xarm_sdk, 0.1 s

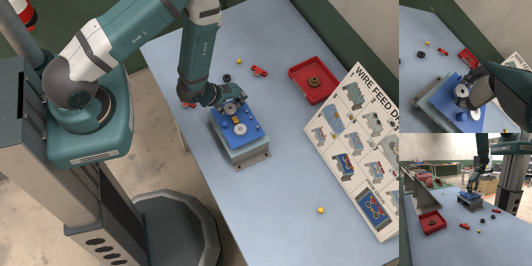R 409 134 985, 2 0 -100, 95 32 2, 33, tips 15 22 124, 24 70 125, 6 70 125. Base. Camera 315 -617 2138, -1 51 -86, 98 -18 -12
arm.set_servo_cartesian([409.4, 133.6, 985.2, 179.0, 0.1, 108.8])
arm.set_gripper_position(292)
arm.move_thumb(14.9, 22.1, 123.9)
arm.move_index(23.8, 70.2, 125.3)
arm.move_middle(6.0, 70.0, 124.7)
base.move(0.0, 0.0, 0.0)

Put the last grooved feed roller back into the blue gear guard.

arm.set_servo_cartesian([408.8, 133.6, 974.9, 179.1, 0.2, 108.7])
arm.set_gripper_position(163)
arm.move_thumb(15.4, 34.2, 121.4)
arm.move_index(23.0, 64.2, 124.2)
arm.move_middle(5.9, 65.0, 123.4)
